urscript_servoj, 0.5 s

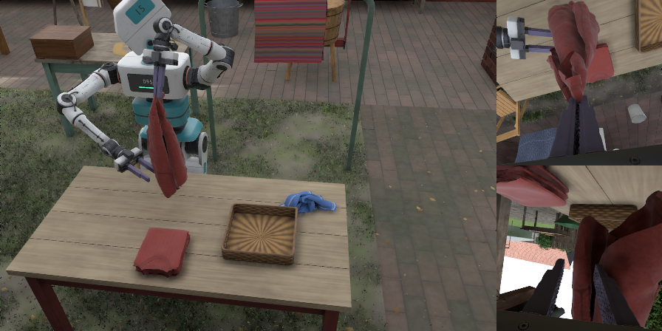R joints 87 19 -118 89 105 19 -16, 562 142 984, 42 89 -19, -90 43 0, 44. L joints 136 36 -86 79 104 -104 40, 502 206 1346, 47 -5 -88, 11 99 0, 3. Torso joints 379. Base. Camera 1881 855 2106, -78 -17 -60, -19 98 -3
servoj([1.5229, 0.3386, -2.0631, 1.5470, 1.8379, 0.3346, -0.2741]) # right
rq_move(167) # right
servoj([2.3737, 0.6299, -1.5051, 1.3747, 1.8134, -1.8216, 0.7002]) # left
rq_move(250) # left
set_torso([0.379])
set_base([0.000, 0.000, 0.0000])

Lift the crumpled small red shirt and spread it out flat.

servoj([1.4469, 0.2063, -2.0167, 1.3582, 1.7302, 0.3413, -0.1723]) # right
servoj([2.3739, 0.6306, -1.5046, 1.3757, 1.8135, -1.8212, 0.7009]) # left
rq_move(246) # left
